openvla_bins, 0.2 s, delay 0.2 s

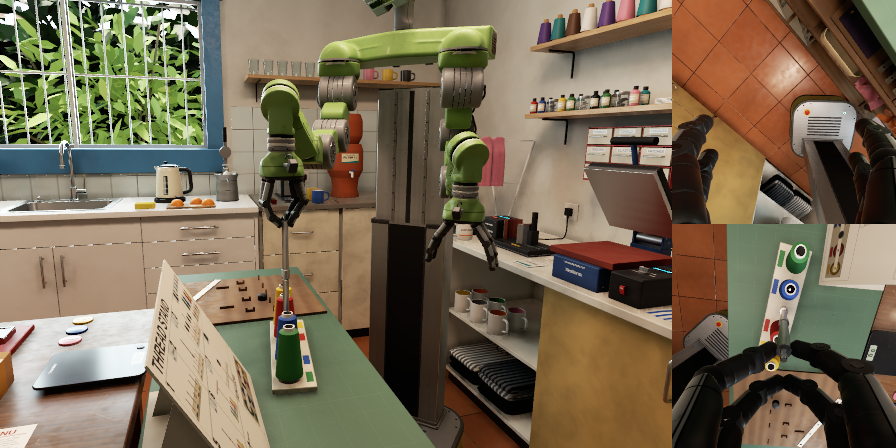R -118 -9 991, -1 98 18, -91 7 -41, 9, tips 18 -12 146, 18 13 146, -18 5 146, -18 -7 146. L 299 84 1073, -1 98 18, -88 -9 47, 126, tips 18 74 147, 18 -74 147, -18 -74 147, -18 74 147. Base. Camera 484, 1 -98 -18

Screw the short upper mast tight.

128 128 128 128 121 127 0 128 123 130 128 135 131 128 135 132 128 121 131 128 128 128 128 128 128 255 128 128 128 128 128 128 128 128 128 128 128 128 128 128 128
